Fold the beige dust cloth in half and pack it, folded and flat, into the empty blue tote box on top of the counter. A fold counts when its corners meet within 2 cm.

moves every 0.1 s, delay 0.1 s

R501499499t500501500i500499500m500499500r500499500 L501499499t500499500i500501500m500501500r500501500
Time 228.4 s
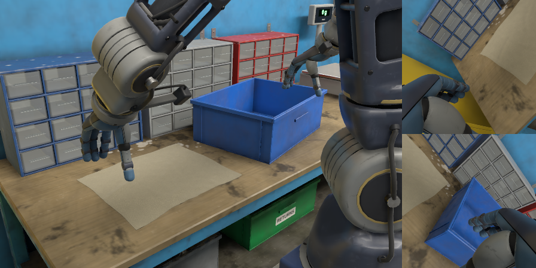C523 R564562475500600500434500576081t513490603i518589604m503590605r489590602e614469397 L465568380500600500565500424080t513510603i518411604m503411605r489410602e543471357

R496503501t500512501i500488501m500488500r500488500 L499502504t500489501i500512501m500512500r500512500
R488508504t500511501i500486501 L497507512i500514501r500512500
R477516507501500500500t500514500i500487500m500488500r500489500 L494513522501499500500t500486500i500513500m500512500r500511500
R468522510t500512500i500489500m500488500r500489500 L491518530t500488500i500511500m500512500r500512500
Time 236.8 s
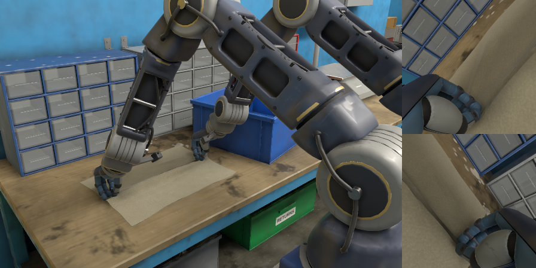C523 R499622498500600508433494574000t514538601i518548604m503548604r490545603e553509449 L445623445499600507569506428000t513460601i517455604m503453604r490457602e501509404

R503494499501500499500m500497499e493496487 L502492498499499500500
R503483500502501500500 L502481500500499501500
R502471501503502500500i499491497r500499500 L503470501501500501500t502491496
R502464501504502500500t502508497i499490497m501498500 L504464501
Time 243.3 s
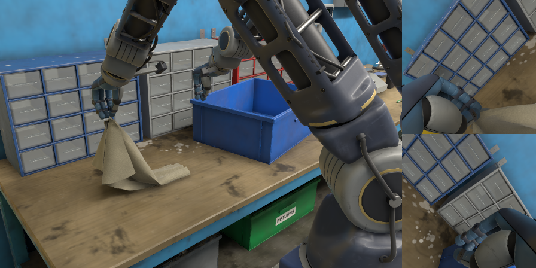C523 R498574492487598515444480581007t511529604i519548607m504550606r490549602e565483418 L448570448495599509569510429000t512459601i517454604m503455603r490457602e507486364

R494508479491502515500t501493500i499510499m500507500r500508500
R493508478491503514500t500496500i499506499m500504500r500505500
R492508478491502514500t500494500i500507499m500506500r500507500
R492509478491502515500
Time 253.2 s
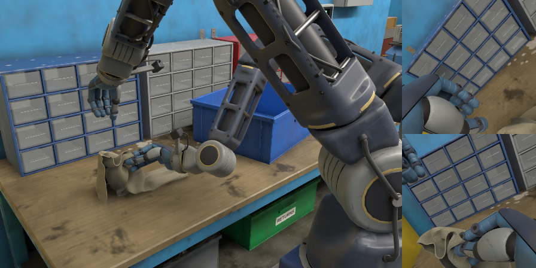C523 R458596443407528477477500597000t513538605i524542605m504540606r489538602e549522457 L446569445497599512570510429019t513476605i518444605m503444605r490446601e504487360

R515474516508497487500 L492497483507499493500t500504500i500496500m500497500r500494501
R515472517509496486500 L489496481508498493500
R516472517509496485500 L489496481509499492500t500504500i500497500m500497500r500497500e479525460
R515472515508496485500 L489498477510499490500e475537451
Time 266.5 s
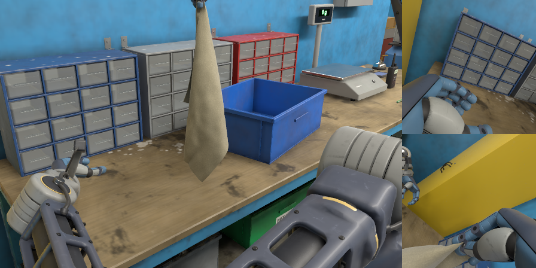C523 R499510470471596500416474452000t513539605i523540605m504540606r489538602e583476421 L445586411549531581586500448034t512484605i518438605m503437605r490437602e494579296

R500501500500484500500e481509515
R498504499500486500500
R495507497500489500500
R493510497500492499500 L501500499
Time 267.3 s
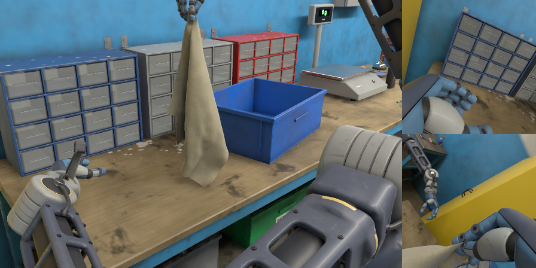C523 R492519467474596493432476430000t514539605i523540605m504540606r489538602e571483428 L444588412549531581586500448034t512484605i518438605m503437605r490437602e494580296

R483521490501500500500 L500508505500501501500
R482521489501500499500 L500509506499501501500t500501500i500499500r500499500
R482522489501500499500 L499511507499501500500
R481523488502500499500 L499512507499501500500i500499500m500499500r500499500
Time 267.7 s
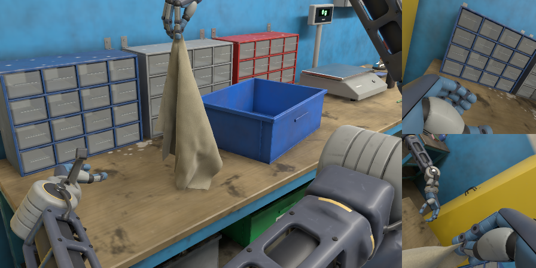C523 R483529462475597494432478430000t514539605i523540605m504540606r489538602e567485428 L444592415550532580585500447036t512485605i518437605m503436605r490436602e493583299

R481523488 L499512508
R482522489501500499500 L499512508500501501500t500501500i500499500r500499500
R483521490501500499500 L499512507500501501500
R484519489 L500511507499501500500t500501500i500499500m500499500r500499500
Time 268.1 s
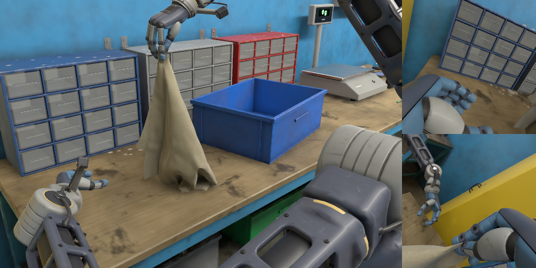C523 R474540457477597496432481429000t514539605i523540605m504540606r489538602e561488427 L443598418551533579584500446037t512486605i518436605m503435605r489435602e491587303

R485518490501500500500 L500511506499501500500e496503507
R487516492 L499510506500501501500t500501500r500499500e496504507
R489513493501500499500 L499508505500501501500e497505507
R491510494 L500507504
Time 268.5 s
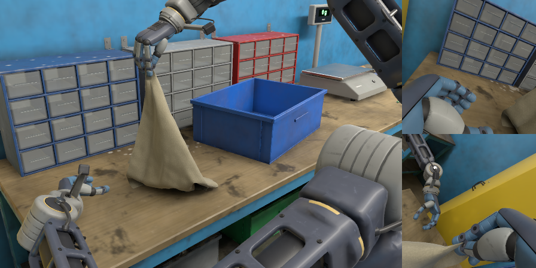C523 R468547454478597497432482429000t514539605i523540605m504540606r489538602e556492426 L442603421552534578583500444039t512486605i518435605m503435606r489434602e490589306

R495507496 L500504502
R498504497 L501502502
R499501498 L501500501
hold
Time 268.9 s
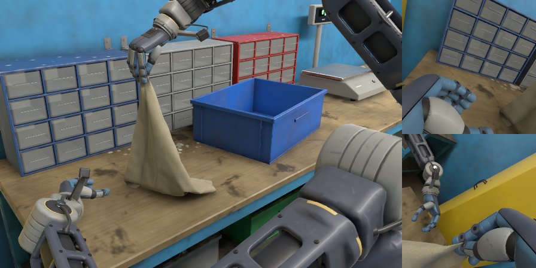C523 R466550453478598497432482429000t514539605i523540605m504540606r489538602e555493426 L442605422552534578583500444039t512487605i518435605m503435606r489434602e489590307

hold
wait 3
R503499500
hold
hold
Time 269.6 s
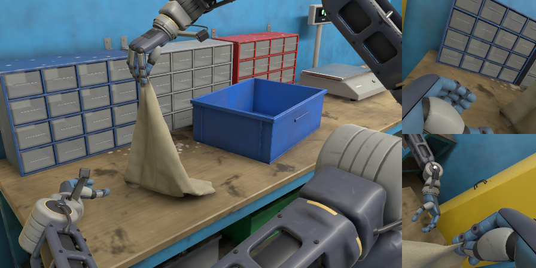C523 R466550453478597497432482429000t514539605i523540605m504540606r489538602e555492426 L442605422552534578583500444039t512487605i518435605m503435606r489434602e489590307

R501498500
hold
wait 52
R501497501
R501495503
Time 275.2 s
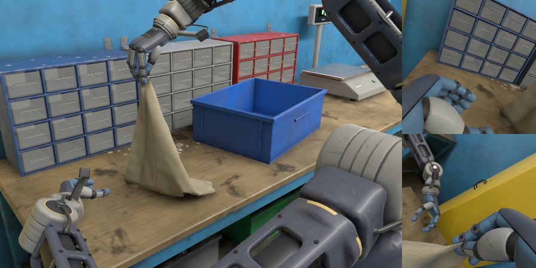C523 R466550453478597497432482429000t514539605i523540605m504540606r489538602e555493427 L442605422552534578583500444039t512487605i518435605m503435606r489434602e489590307

R501493505
R501491507
R501490508
R501489509
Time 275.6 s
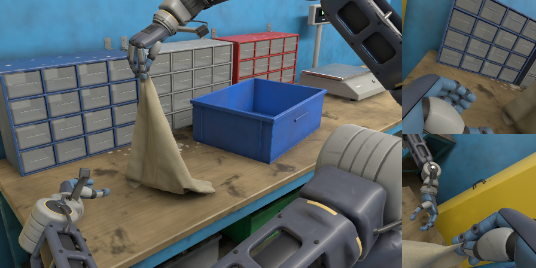C523 R466547456478597497432482429000t514539605i523540605m504540606r489538602e554494428 L442605422552534578583500444039t512487605i518435605m503435606r489434602e489590307

R501489508
R501489507e496505502
R501491506
R501495503
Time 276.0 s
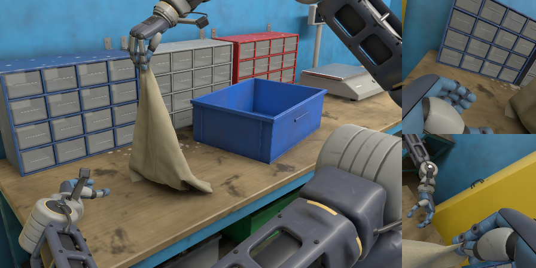C523 R465542459478598497432483429000t514539605i523540605m504540606r489538602e553495430 L442605422552534578583500444039t512487605i518435605m503435606r489434602e489590307

R501497501
hold
hold
hold
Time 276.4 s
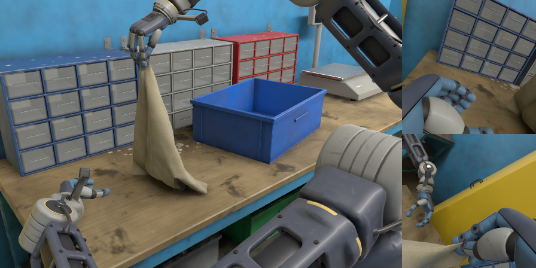C523 R465541460478598497432482429000t514539605i523540605m504540606r489538602e553496430 L442605422552534578583500444039t512487605i518435605m503435606r489434602e489590307

hold
hold
hold
hold
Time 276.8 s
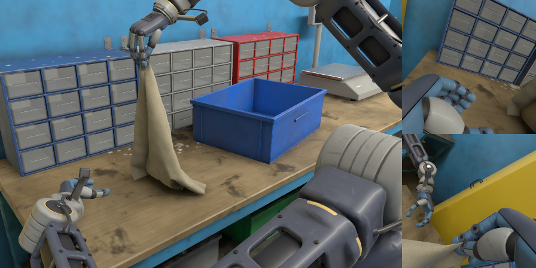C523 R465541460478597497432482429000t514539605i523540605m504540606r489538602e553496430 L442605422552534578583500444039t512487605i518435605m503435606r489434602e489590307

hold
hold
hold
hold
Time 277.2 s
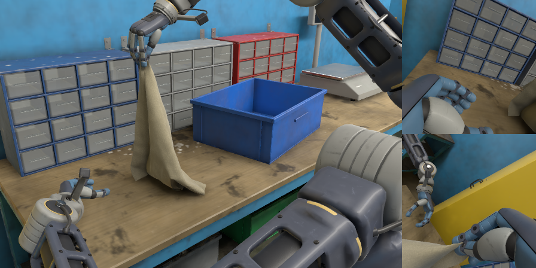C523 R465541460478597497432482429000t514539605i523540605m504540606r489538602e553496430 L442605422552534578583500444039t512487605i518435605m503435606r489434602e489590307

hold
hold
hold
hold
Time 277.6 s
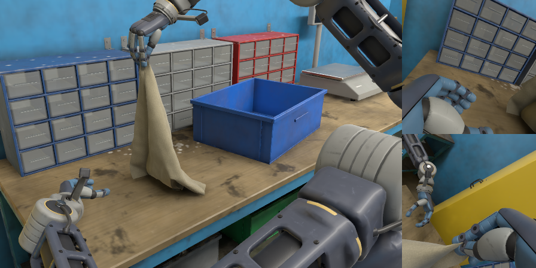C523 R465541460478597497432482429000t514539605i523540605m504540606r489538602e553496430 L442605422552534578583500444039t512487605i518435605m503435606r489434602e489590307

hold
hold
hold
hold
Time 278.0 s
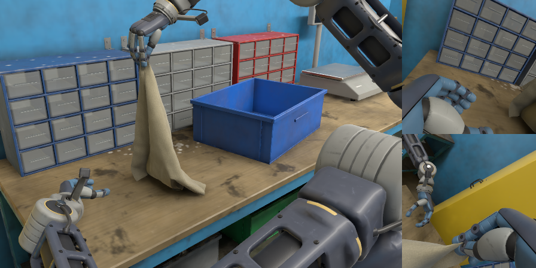C523 R465541460478597497432482429000t514539605i523540605m504540606r489538602e553496430 L442605422552534578583500444039t512487605i518435605m503435606r489434602e489590307

hold
hold
hold
hold
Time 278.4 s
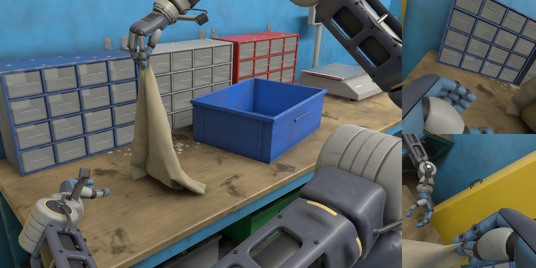C523 R465541460478597497432482429000t514539605i523540605m504540606r489538602e553496430 L442605422552534578583500444039t512487605i518435605m503435606r489434602e489590307

hold
hold
hold
hold
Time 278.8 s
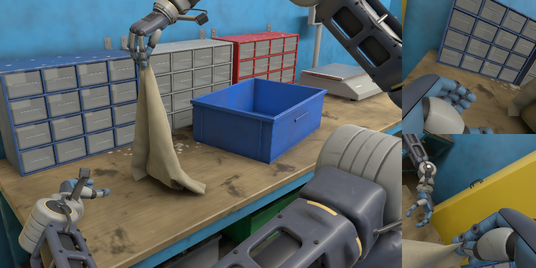C523 R465541460478597497432482429000t514539605i523540605m504540606r489538602e553496430 L442605422552534578583500444039t512487605i518435605m503435606r489434602e489590307

hold
hold
hold
hold
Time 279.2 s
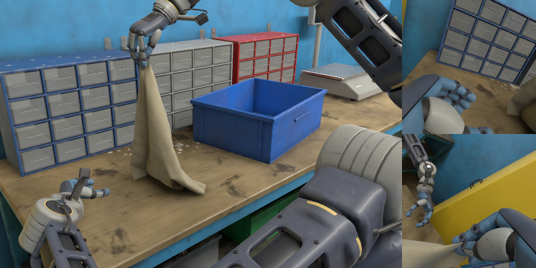C523 R465541460478597497432482429000t514539605i523540605m504540606r489538602e553496430 L442605422552534578583500444039t512487605i518435605m503435606r489434602e489590307

hold
hold
hold
hold
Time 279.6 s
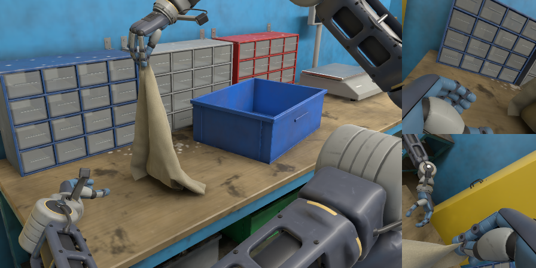C523 R465541460478597497432482429000t514539605i523540605m504540606r489538602e553496430 L442605422552534578583500444039t512487605i518435605m503435606r489434602e489590307

hold
hold
hold
hold
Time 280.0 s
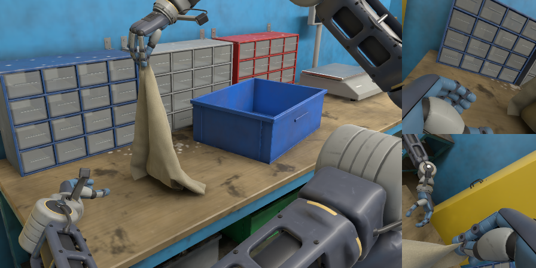C523 R465541460478597497432482429000t514539605i523540605m504540606r489538602e553496430 L442605422552534578583500444039t512487605i518435605m503435606r489434602e489590307

hold
hold
hold
hold
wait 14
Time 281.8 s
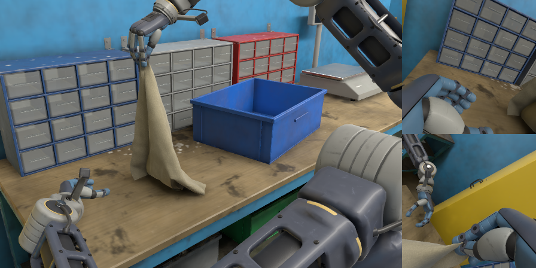C523 R465541460478597497432482429000t514539605i523540605m504540606r489538602e553496430 L442605422552534578583500444039t512487605i518435605m503435606r489434602e489590307

hold
hold
hold
hold
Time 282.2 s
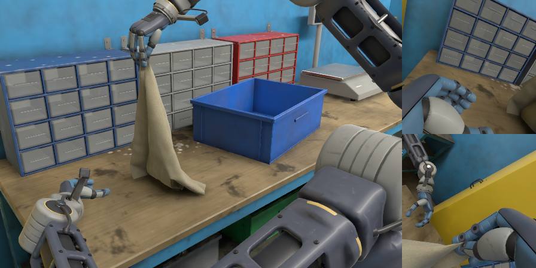C523 R465541460478597497432482429000t513539605i523540605m504540606r489538602e553496430 L442605422552534578583500444039t512487605i518435605m503435606r489434602e489590307

hold
hold
hold
hold
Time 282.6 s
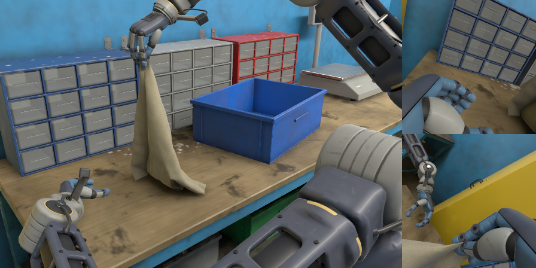C523 R465541460478597497432482429000t514539605i523540605m504540606r489538602e553496430 L442605422552534578583500444039t512487605i518435605m503435606r489434602e489590307

hold
hold
hold
hold
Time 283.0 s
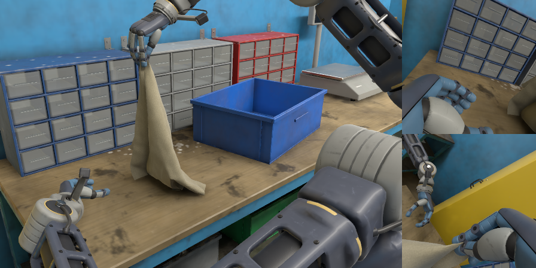C523 R465541460478597497432482429000t513539605i523540605m504540606r489538602e553496430 L442605422552534578583500444039t512487605i518435605m503435606r489434602e489590307

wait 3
R500499500500501500500
R498498500500502500500
R495498499500504500500
R493498500500505500500
R491498500500506500500
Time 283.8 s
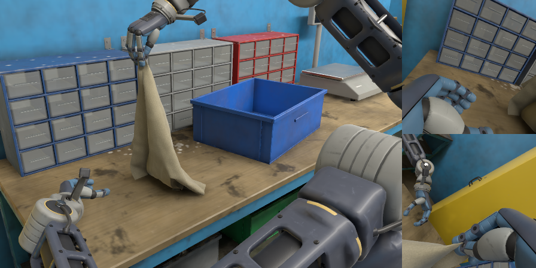C523 R463541460478598498429483432000t513539605i523541605m504540606r489538602e552496429 L442605422552534578583500444039t512487605i518435605m503435606r489434602e489590307

R490497500500507500500
R489497500501507501500
R489498500500507501500
R490498500500507500500
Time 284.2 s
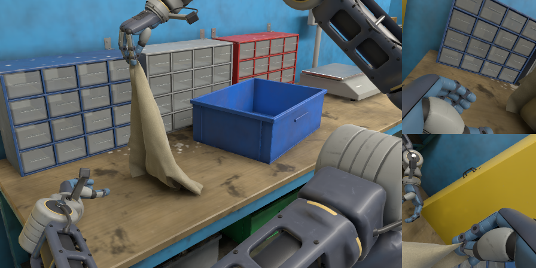C523 R458541460478597501422483440000t513539605i523541605m504540606r489538602e550497428 L442605422552534578583500444039t512487605i518435605m503435606r489434602e489590307

R492498501500506500500
R495498500500504500500
R497498500
R499498500501501500500
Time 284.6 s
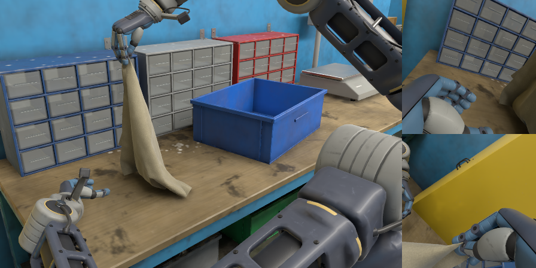C523 R454540461478598502418483446000t513539605i523541605m504540606r489538602e549499428 L442605422552534578583500444039t512487605i518435605m503435606r489434602e489590307

hold
R502499499
hold
hold
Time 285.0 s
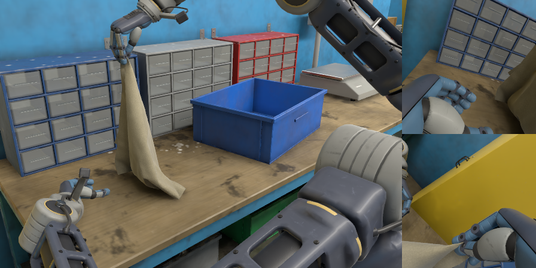C523 R454540461478598503417483446000t513539605i523541605m504540606r489538602e549498427 L442605422552534578583500444039t512487605i518435605m503435606r489434602e489590307

hold
hold
hold
hold
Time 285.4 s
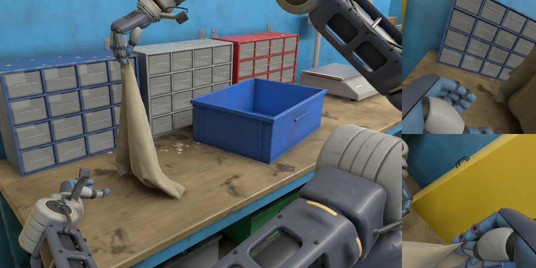C523 R454540461478598503417483446000t513539605i523541605m504540606r489538602e549498427 L442605422552534578583500444039t512487605i518435605m503435606r489434602e489590307

hold
hold
hold
hold
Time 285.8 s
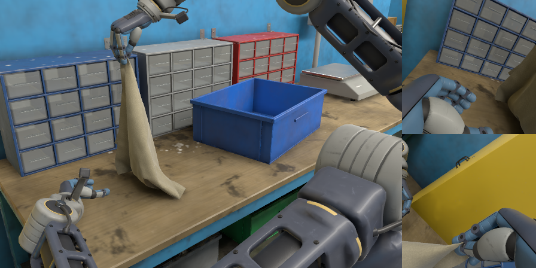C523 R454540461478598503417483446000t513539605i523541605m504540606r489538602e549498427 L442605422552534578583500444039t512487605i518435605m503435606r489434602e489590307

hold
hold
L499499509498502501500t501495500i500504500m500505500r500505500
L496499520497504502500t501494499i500503499m500502499
